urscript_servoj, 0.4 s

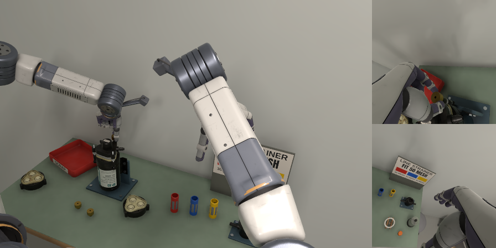R joints 104 53 -69 113 -101 98 -123, 514 -216 474, 0 0 -100, 100 0 0, 96, tips 15 -12 123, 21 106 124, 4 106 125, -13 107 122, -28 104 102. L joints 100 38 -115 91 64 -87 118, 621 285 207, 0 -1 -100, -48 -88 1, 8, tips 17 -30 124, 16 -62 125, 7 -45 62, -10 -43 56, -22 -42 51. Torso joints 760. Camera 13 -544 875, 66 55 -52, 67 -74 6
servoj([1.8208, 0.9250, -1.1972, 1.9733, -1.7687, 1.7091, -2.1529]) # right
rq_move(0) # right
set_thumb([0.015, -0.012, 0.123]) # right
set_index([0.021, 0.106, 0.124]) # right
set_middle([0.004, 0.106, 0.125]) # right
set_ring([-0.013, 0.107, 0.122]) # right
set_little([-0.028, 0.104, 0.102]) # right
servoj([1.7472, 0.6709, -2.0037, 1.5891, 1.1157, -1.5123, 2.0527]) # left
rq_move(233) # left
set_thumb([0.017, -0.030, 0.124]) # left
set_index([0.016, -0.062, 0.125]) # left
set_middle([0.007, -0.045, 0.062]) # left
set_ring([-0.010, -0.043, 0.056]) # left
set_little([-0.022, -0.042, 0.051]) # left
set_torso([0.760])

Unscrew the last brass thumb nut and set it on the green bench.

servoj([1.8224, 0.9260, -1.1955, 1.9770, -1.7665, 1.7109, -2.1502]) # right
servoj([1.7150, 0.5602, -1.9747, 1.4131, 1.2690, -1.7025, 2.3185]) # left
rq_move(229) # left
set_thumb([0.016, -0.028, 0.124]) # left
set_index([0.016, -0.064, 0.125]) # left
set_middle([0.006, -0.045, 0.063]) # left
set_ring([-0.011, -0.043, 0.056]) # left
set_little([-0.021, -0.042, 0.051]) # left
